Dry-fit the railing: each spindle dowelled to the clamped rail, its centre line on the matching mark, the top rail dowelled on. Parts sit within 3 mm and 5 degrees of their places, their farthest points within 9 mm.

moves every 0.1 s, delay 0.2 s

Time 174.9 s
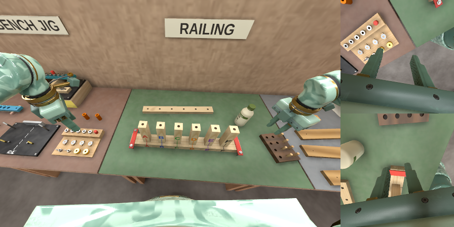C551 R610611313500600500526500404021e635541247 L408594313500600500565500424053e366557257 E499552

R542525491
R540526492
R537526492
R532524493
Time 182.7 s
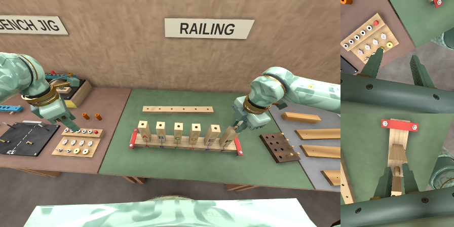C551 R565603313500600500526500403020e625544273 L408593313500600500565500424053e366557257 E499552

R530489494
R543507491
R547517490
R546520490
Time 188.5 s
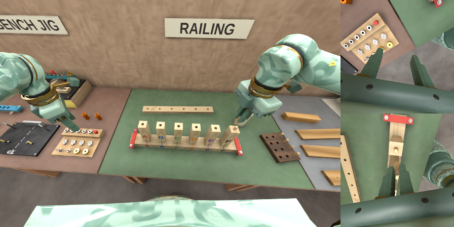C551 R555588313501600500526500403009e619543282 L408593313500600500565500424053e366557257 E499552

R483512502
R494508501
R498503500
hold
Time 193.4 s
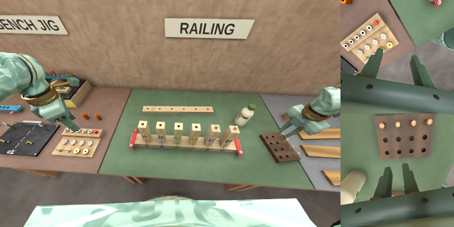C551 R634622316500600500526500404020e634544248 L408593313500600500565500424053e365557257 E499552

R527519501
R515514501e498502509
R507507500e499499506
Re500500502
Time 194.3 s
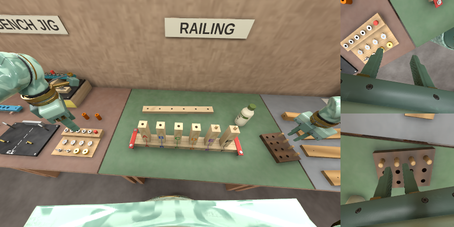C551 R647631316500600500526500403020e633546252 L408593313500600500565500424053e365557257 E499552

R499516500
R499515500
R500513500
R500511499
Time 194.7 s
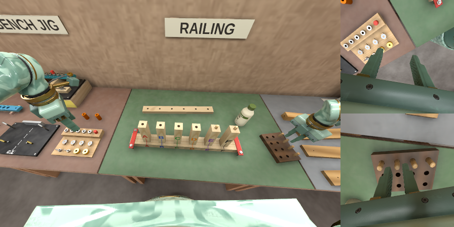C551 R647636316500600500526500404020e632549254 L408593313500600500565500424053e365557257 E499552

R500506499
hold
hold
R500500500500500500479
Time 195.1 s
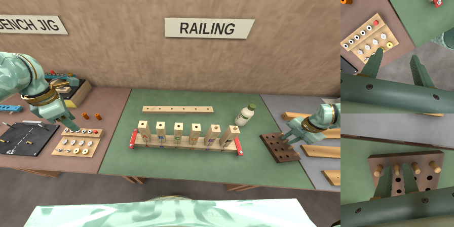C551 R647640316500600500526500403020e632550255 L408593313500600500565500424053e365557257 E499552

hold
hold
hold
hold
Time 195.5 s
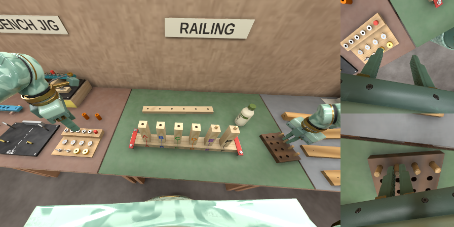C551 R647640316500600500526500403009e632550255 L408593313500600500565500424053e365557257 E499552

hold
R500494500
R500488500
R499479500
R495470500
R482465500
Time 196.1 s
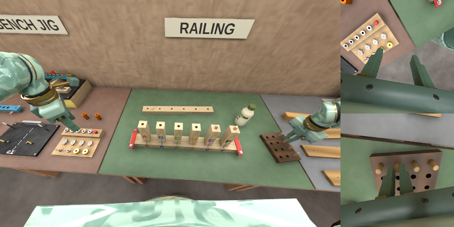C551 R646635316500600500526500403009e633548253 L408593313500600500565500424053e365557257 E499552

R468464499500500500500
R458466499
R455469499
R453472500
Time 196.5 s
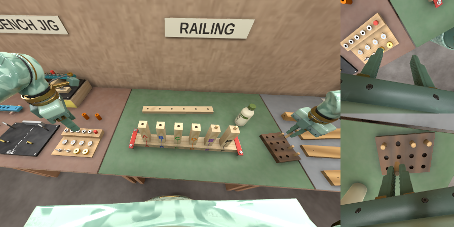C551 R634620316501600501526500403009e635543248 L408593313500600500565500424053e365557257 E499552

R452473500
R451473499
R451473499
R451474499
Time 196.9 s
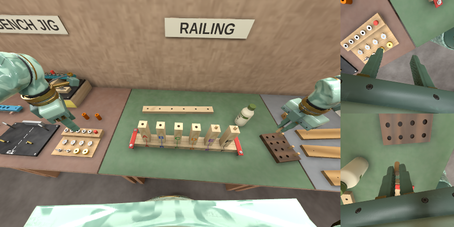C551 R614608316501600501526500403009e634542248 L408593313500600500565500424053e365557257 E499552

R451474500
R451474500
R451473500
R451474500e489496530
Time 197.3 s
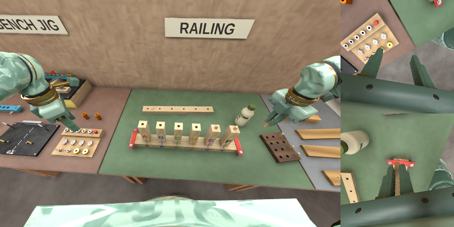C551 R592597316501600500526500403009e632542256 L408593313500600500565500424053e365557257 E499552

R450476499
R448480499
R448484499
R447489500
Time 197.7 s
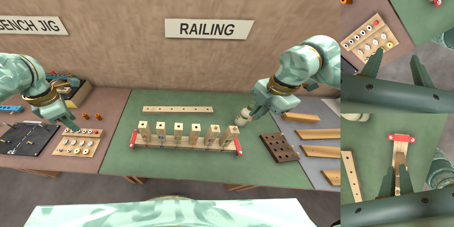C551 R571587317500600500526500403009e626542272 L408594313500600500565500424053e366557257 E499552

R446495500
R446502499
R447508499
R450513499
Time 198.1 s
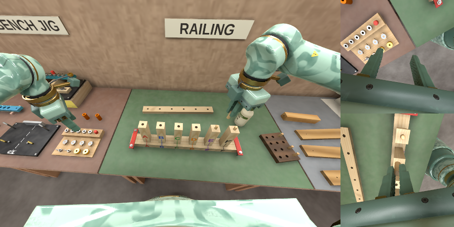C551 R547585317501600500526500403009e612543289 L408594313500600500565500424053e366557257 E499552

R456515499
R468515499
R482513500
R493508500
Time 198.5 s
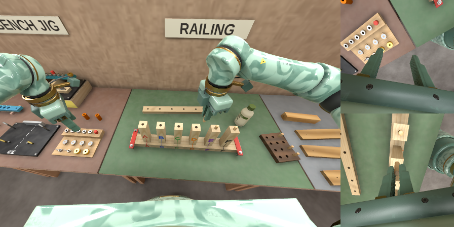C551 R528591316500600500526499403009e597548300 L408594313500600500565500424053e366557257 E499552

hold
hold
hold
hold
hold
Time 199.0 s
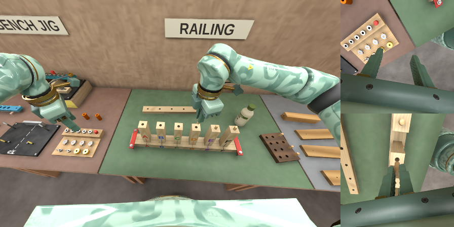C551 R526593317500600500526500403009e596549301 L408594313500600500565500424053e366557257 E499552

hold
R501500500
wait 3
R499505499
R498512499
R498515499
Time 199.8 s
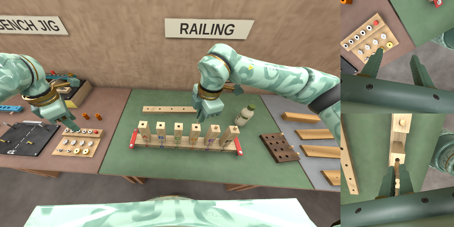C551 R526594317500600500526500403009e596550301 L408594313500600500565500424053e366557257 E499552

R499514499
R500512499
R500511499
R501511499
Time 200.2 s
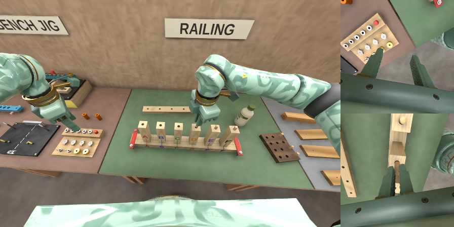C551 R526600316500600500526500403009e595553300 L408594313500600500565500424053e366557257 E499552

R502512499
R502515499
R503517499
R503516499
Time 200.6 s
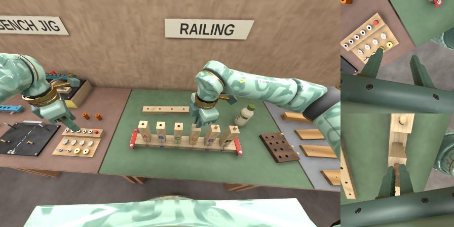C551 R526603317500600500526500403009e596556300 L408594313500600500565500424053e366557257 E499552

R503515499
hold
hold
hold
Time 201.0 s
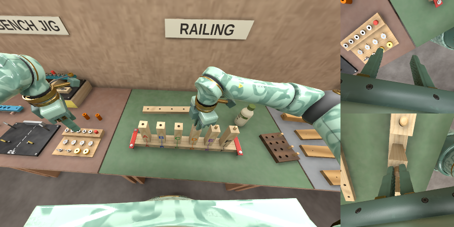C551 R527606317500600501526501403010e597557299 L408594313500600500565500424053e366557257 E499552

R501505499
R501501499500500499511
R501500499
hold
hold
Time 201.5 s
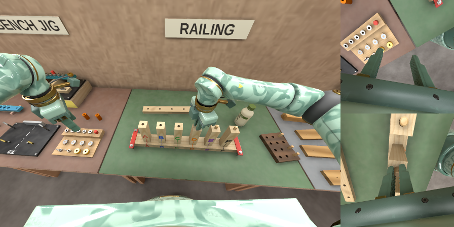C551 R527606316500600501526501403021e596557298 L408594313500600500565500424053e366557257 E499552

R500498499
R500491499
R502482500
R508471500
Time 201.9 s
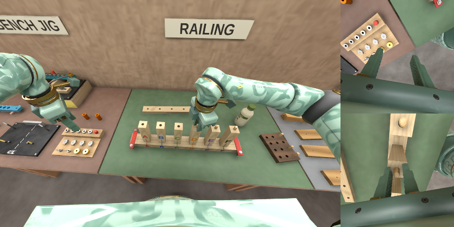C551 R527606316500600500526500403020e596556299 L408594313500600500565500424053e366557257 E499552

R518465501
R534473502499500500500
R548486504
R555496504
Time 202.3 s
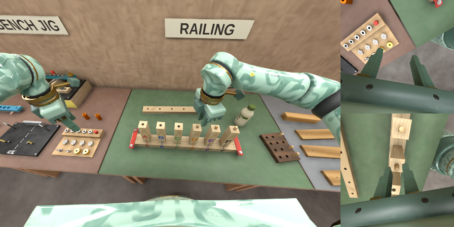C551 R532593317500600501526501404020e603548296 L408594313500600500565500424053e366557257 E499552

R556501504
R555505504
R554509504
R553514504
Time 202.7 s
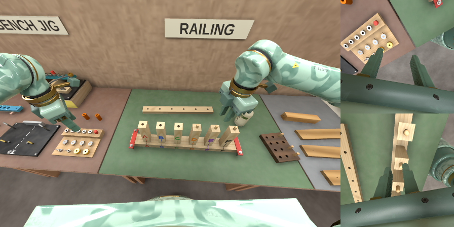C551 R556592318500600500526500403020e619545281 L408594313500600500565500424053e365557257 E499552

R552517504
R551518504
R551520504
R551522504
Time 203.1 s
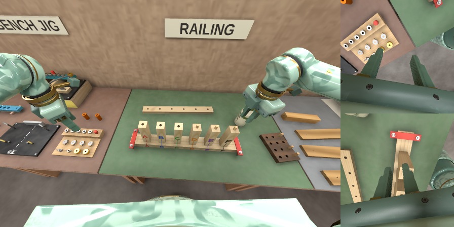C551 R579598320500600500526500403020e629545266 L408594313500600500565500424053e366557257 E499552

R550522504
R550522503
R550522503
R550522504
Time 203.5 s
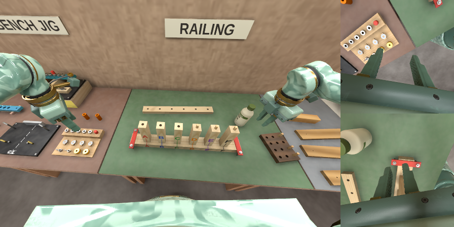C551 R602608322500600500526500403020e632545256 L408594313500600500565500424053e366557257 E499552

R550522504
R550523504
R549523504
R545524504
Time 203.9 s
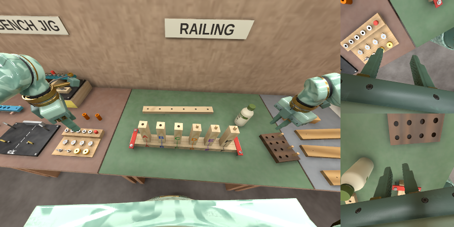C551 R624618323500600500526500403020e633546254 L408594313500600500565500424053e366557257 E499552

R541524504
R529521503
R515516502
R506508502
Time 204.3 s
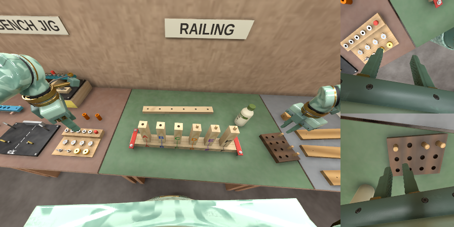C551 R643628324500600500526500403020e631550258 L408594313500600500565500424053e365557257 E499552

R501502501
hold
hold
hold
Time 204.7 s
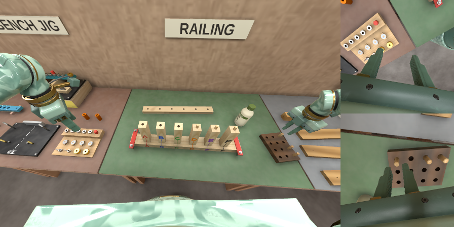C551 R646631325500600500526500403020e630551259 L408594313500600500565500424053e366557257 E499552

hold
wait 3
R499507500
R499514500
R500517500
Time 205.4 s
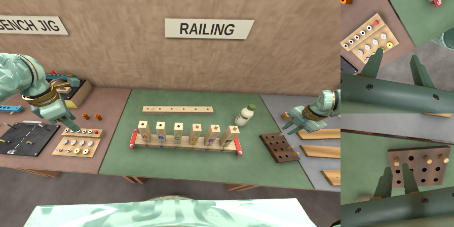C551 R646632325501600500526500403020e630552259 L408594313500600500565500424053e366557257 E499552

R500515501e497504506
R500513500
R499510500
R500506499
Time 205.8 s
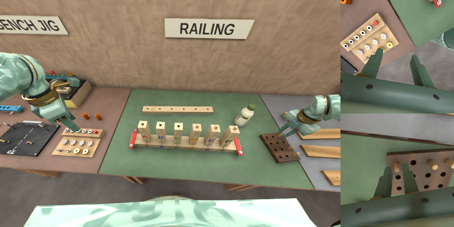C551 R646639325500600500526500403020e629554261 L408593313500600500565500424053e365557257 E499552

hold
hold
R500500500500500500479
hold
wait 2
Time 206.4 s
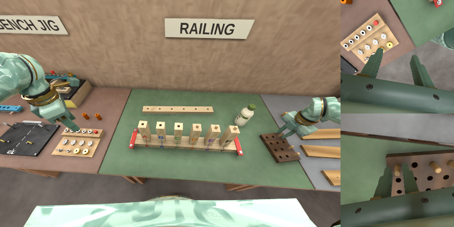C551 R646641325500600500526500403020e628555262 L408593313500600500565500424053e366557257 E499552

hold
hold
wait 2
R500493499
R499486499
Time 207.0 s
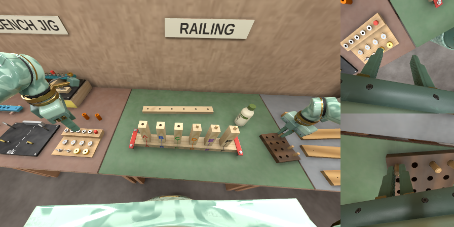C551 R646641325500600500526500403009e628555262 L408593313500600500565500424053e365557257 E499552

R496475500
R491467499
R477464498
R462465498
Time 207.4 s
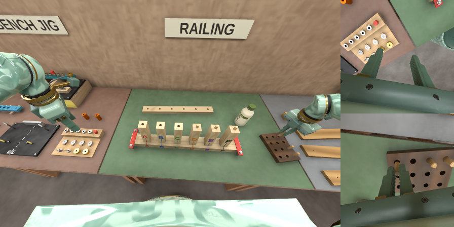C551 R645635325501600500526500403009e630552260 L408593313500600500565500424053e365557257 E499552

R454469497
R452473497
R450475497
R449475497
